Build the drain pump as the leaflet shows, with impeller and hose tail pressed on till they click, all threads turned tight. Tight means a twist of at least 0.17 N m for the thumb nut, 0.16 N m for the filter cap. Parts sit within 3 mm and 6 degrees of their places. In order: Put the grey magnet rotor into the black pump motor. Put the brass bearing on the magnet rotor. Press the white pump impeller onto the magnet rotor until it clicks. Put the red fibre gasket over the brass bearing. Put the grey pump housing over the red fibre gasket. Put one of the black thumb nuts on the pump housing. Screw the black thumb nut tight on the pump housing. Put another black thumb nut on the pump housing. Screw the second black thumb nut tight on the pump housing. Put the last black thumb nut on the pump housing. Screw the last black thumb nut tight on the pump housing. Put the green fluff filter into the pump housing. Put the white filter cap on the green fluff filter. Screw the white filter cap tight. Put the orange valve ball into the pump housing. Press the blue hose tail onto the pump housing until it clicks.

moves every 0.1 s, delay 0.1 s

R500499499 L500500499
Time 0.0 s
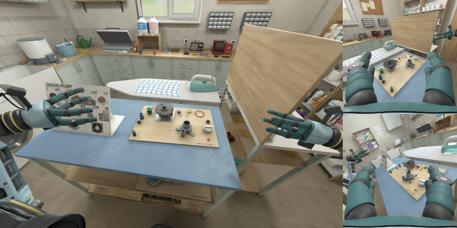C540 R590571324420507560557538573111t519434631i519566631m481566631r481434631e608602228 L430555327578507562561506421111t519566631i519434631m481434631r481566631e407612251 E513541

R498499499499500499500
R493497500497498497500
R484495502492496492500
R475495503485496486500
R470498502478497478500
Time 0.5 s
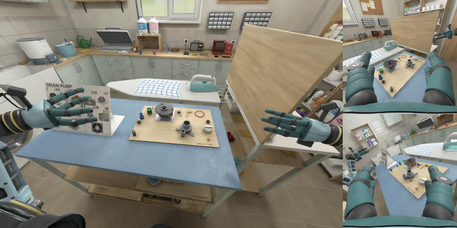C540 R587570324419514557557539572111t519434631i519566631m481566631r481434631e609600229 L430555327578507562561506421111t519566631i519434631m481434631r481566631e407612251 E513541

R473503498472502472500e534447508
R486511493468510467500e536435502
R508518486465522464500e535426489
R534523477466534463500e529423477
R561524468469546465500e522423463
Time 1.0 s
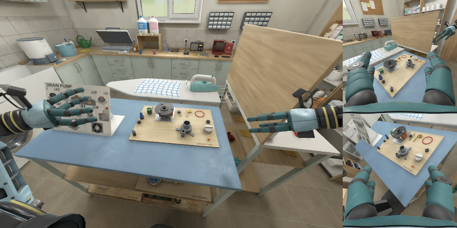C540 R581575323442566547580536548111t519434631i519566631m481566631r481434631e622579232 L430555327578507562561506421111t519566631i519434631m481434631r481566631e407612251 E513541

R581521457475555469500e513433451
R591516446481560475500e503444442
R591512437488561480500e496456438
R582509434493558486500e490471440
R568508436498552490500e487487446
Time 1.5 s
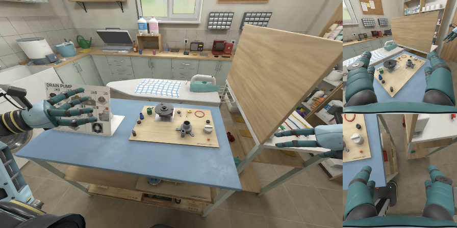C540 R615583304509591540594505467111t519434631i519566631m481566631r481434631e627552212 L430555327579507562561506421111t519566631i519434631m481434631r481566631e407612251 E513541

R551508444500543494500e487498455 L499499499
R535508457501532497500e489502467
R520506472501520499500
R509503486500510499500
hold
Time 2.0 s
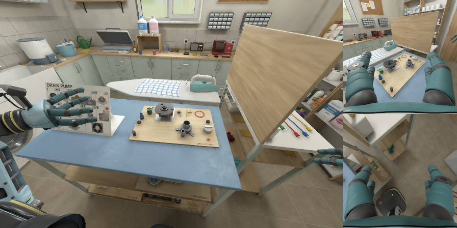C540 R633586285532590530566501425111t519434631i519566631m481566631r481434631e622549194 L430555327579507562561506421111t519566631i519434631m481434631r481566631e407612252 E513541

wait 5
R499499499
hold
hold
hold
B501502504
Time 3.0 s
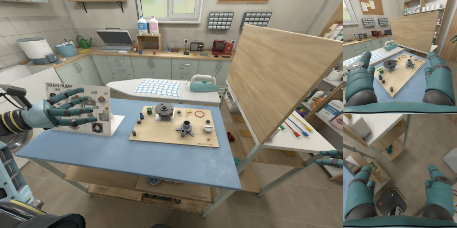C540 R633586284533590528565500424111t519434631i519566631m481566631r481434631e622549193 L430555327578507562561506421111t519566631i519434631m481434631r481566631e407612251 E513541

B504506512
B507511522
B511517533
B514522544
B516527553
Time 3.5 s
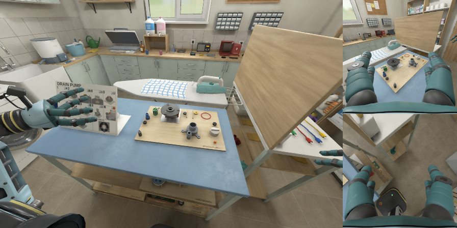C540 R633587284533590529565500424111t519434631i519566631m481566631r481434631e621549194 L430555327578507562561507421111t519566631i519434631m481434631r481566631e406612252 E513541

B518531561
B520535568
B522538574
B523540578
B523541580
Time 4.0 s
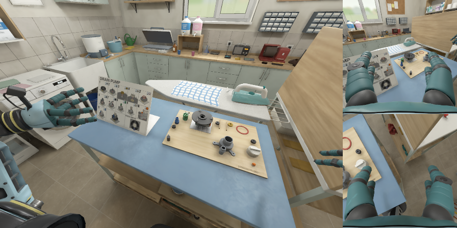C540 R633587284533590528565500424111t519434631i519566631m481566631r481434631e621549194 L430555327578507562561506421111t519566631i519434631m481434631r481566631e406612252 E513541

B523542581
B523542581
B523540579
B522538575
R500499498 B521535569
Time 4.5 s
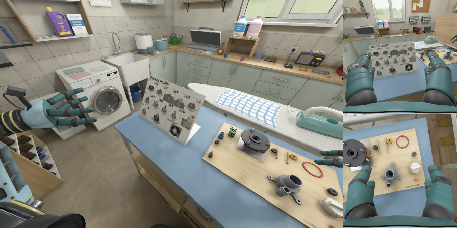C540 R633586284533590528565500424111t519434631i519566631m481566631r481434631e622549193 L430555327578507562561506421111t519566631i519434631m481434631r481566631e407612251 E513541

B519532563
B517528555
B514524546
B511519537
B508513526
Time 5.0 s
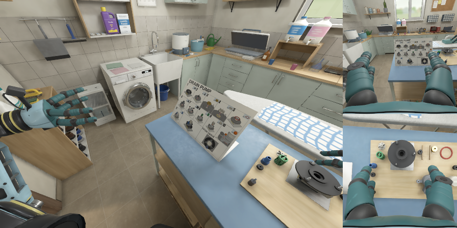C540 R634586284534590528565499424111t519434631i519566631m481566631r481434631e622549192 L430555326579507562561506421111t519566631i519434631m481434631r481566631e407612251 E513541

B505507515
hold
hold
hold
hold
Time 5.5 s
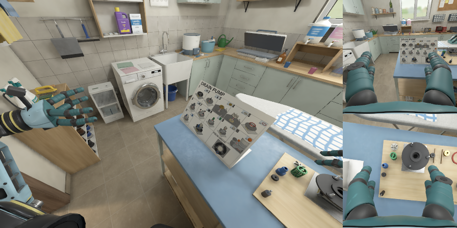C540 R633586284534590528565500424111t519434631i519566631m481566631r481434631e622549193 L430555327579507562561506421111t519566631i519434631m481434631r481566631e407612251 E513541

hold
hold
hold
hold
E496500
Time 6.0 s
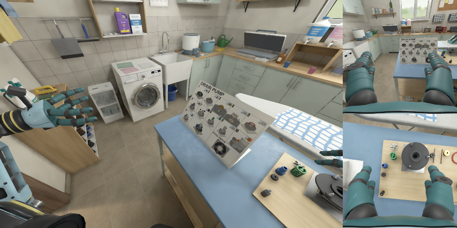C540 R633586284533590528565500424111t519434631i519566631m481566631r481434631e622549193 L430555327578507562561506421111t519566631i519434631m481434631r481566631e407612251 E513541

E479500
E451501
E418501
E388502
E364502
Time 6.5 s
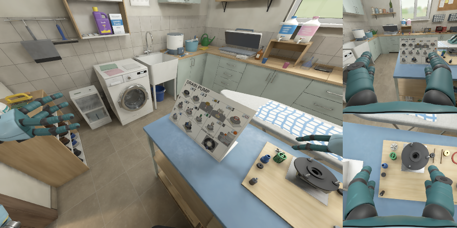C540 R623586305528590533576500436111t519434631i519566631m481566631r481434631e626549213 L415555314567507574573506432111t519566631i519434631m481434631r481566631e404612236 E503541

E348502
E343502
E348502
E364502
E388501
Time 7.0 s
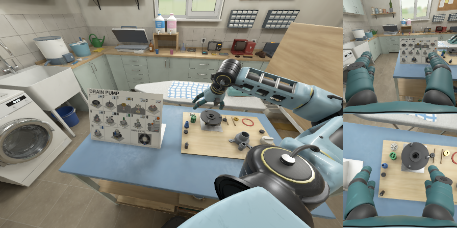C541 R535586369497590544600500507111t519434631i519566631m481566631r481434631e601548306 L380555230497507600600506503111t519566631i519434631m481434631r481566631e427612167 E459542

E420501
hold
hold
hold
hold
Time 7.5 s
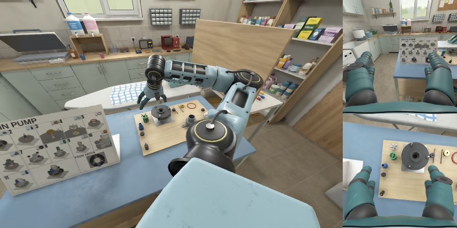C541 R475586371479590539588500547111t519434631i519566631m481566631r481434631e561548340 L390554181456507590590506543111t519566631i519434631m481434631r481566631e459611142 E435542

hold
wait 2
R501487499t500508500i500492500m500492500r500508500
R500479497499501500500t500512500i500488500m500488500r500512500
R496490485498503499500t500511500i500489500m500489500r500511500
R492512470496505498500t500511500i500489500m500489500r500511500
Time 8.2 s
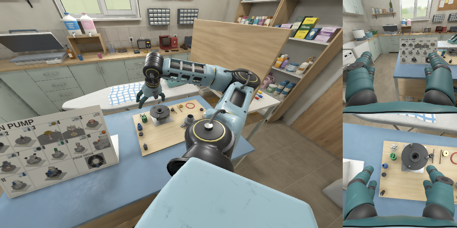C541 R474583371479590538588500548103t519441631i519560632m481560632r481440632e560548341 L391554180456507589590506544111t519566631i519434631m481434631r481566631e459611142 E435542

R488533458495506497500t500511500i500489500m500489500r500511500
R486544452494507497500t500511500i500489500m500489500r500511500
R486550449494507497500t500511500i500489500m500489500r500511500
R486551448494507498500t500511500i500489500m500489500r500511500
R487549450494507498500t500511500i500489500m500489500r500511500
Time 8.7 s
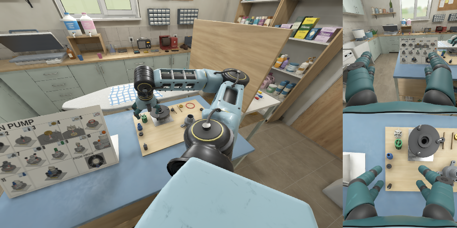C541 R469594355485593534592499540070t519457631i519544632m481544632r481456632e553550346 L391554180456507589590506544111t519566631i519434631m481434631r481566631e460611142 E435542

R488546454494507498500t500512500i500489500m500489500r500511500
R491540466495505499500t500511500i500489500m500489500r500511500
R495533479496503500500t500506500i500494500m500494500r500506500
R498521489t500504499i500494499m500494499r500506499
Rt500503499i500495499m500495499r500505499
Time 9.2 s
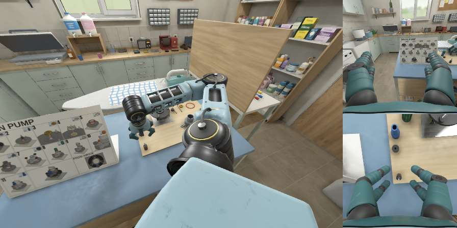C541 R465613339491595529595500532040t519474632i519530632m481530632r481470632e541555351 L391555180456507589590506544111t519566631i519434631m481434631r481566631e460611142 E435542

R501503498t500509498i500487497m500487497r500513497
Rt500502499i500496499m500496499r500504499
R501500500t500498501i500500501m500500501r500500501
Rt500495501i500504501m500504501r500496501
hold
